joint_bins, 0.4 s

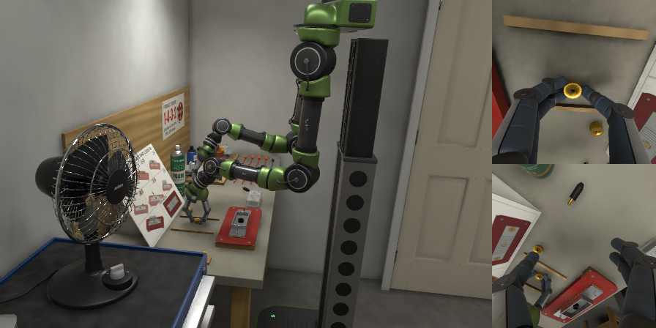R joints -13 -2 110 21 -73 148, 482 -89 121, 0 0 -100, -71 -71 0, 108, tips 0 -63 146, 12 62 147, -12 62 147. L joints -20 -5 96 -16 -53 -155, 480 100 18, 1 0 -100, 100 -1 1, 19, tips 0 18 146, 12 -18 148, -12 -17 147. Torso joints 750. Base. Camera 139 1495 700, 10 -95 -30, -99 -12 4

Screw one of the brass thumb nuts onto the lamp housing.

128 128 128 128 128 128 220 128 128 128 128 128 128 128 128 128 128 128 128 128 128 128 3 128 117 124 128 136 126 128 132 126 128 128 128 128
